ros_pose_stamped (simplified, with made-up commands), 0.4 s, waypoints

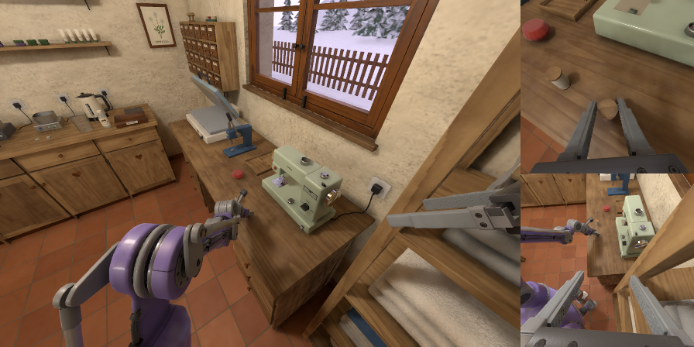R 267 -182 528, 46 39 -80, 58 -81 -6, 80. L 583 195 39, 62 -13 -78, -21 -98 0, 35. Camera 41 18 756, 75 16 -64, 21 -98 0
right_pose: {position: {x: 0.2675, y: -0.1825, z: 0.5277}, orientation: {x: -0.906, y: -0.281, z: -0.292, w: 0.124}}
right_gripper: {position: 0.0800}
left_pose: {position: {x: 0.5831, y: 0.1947, z: 0.0387}, orientation: {x: 0.937, y: -0.097, z: 0.333, w: 0.035}}
left_gripper: {position: 0.0355}

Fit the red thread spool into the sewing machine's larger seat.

left_pose: {position: {x: 0.5833, y: 0.1942, z: 0.0453}, orientation: {x: 0.937, y: -0.098, z: 0.332, w: 0.035}}
left_gripper: {position: 0.0000}
